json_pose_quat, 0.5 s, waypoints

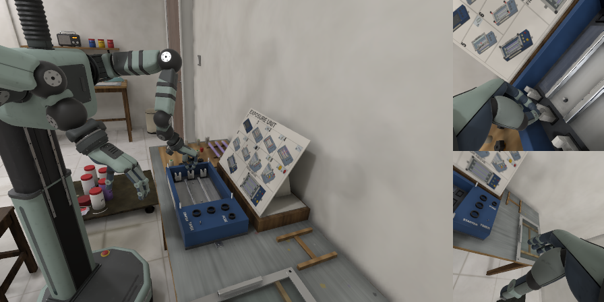R 443 -251 1058, 0 0 -100, 100 1 0, 81, tips 13 -8 104, 18 87 105, 3 87 105, -11 87 102. L 447 209 868, 1 0 -100, -86 -51 0, 0, tips 13 -33 103, 14 -44 103, 5 -37 61, -8 -34 55. Base. Camera 741 -670 1376, -14 90 -42, 98 17 4
{"right": {"position": [0.443, -0.251, 1.058], "rotation": [0.000, -0.705, -0.709, -0.003], "gripper": 0.081, "thumb": [0.013, -0.008, 0.104], "index": [0.018, 0.087, 0.105], "middle": [0.003, 0.087, 0.105], "ring": [-0.011, 0.087, 0.102]}, "left": {"position": [0.447, 0.209, 0.868], "rotation": [0.001, -0.868, 0.497, -0.003], "gripper": 0.000, "thumb": [0.013, -0.033, 0.103], "index": [0.014, -0.044, 0.103], "middle": [0.005, -0.037, 0.061], "ring": [-0.008, -0.034, 0.055]}, "base": [0.000, 0.000, 0.000]}

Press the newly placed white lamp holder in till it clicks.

{"right": {"middle": [0.003, 0.088, 0.105]}, "left": {"position": [0.447, 0.208, 0.857], "gripper": 0.003, "thumb": [0.012, -0.028, 0.104], "index": [0.013, -0.050, 0.105], "middle": [0.005, -0.037, 0.063], "ring": [-0.008, -0.033, 0.056]}}
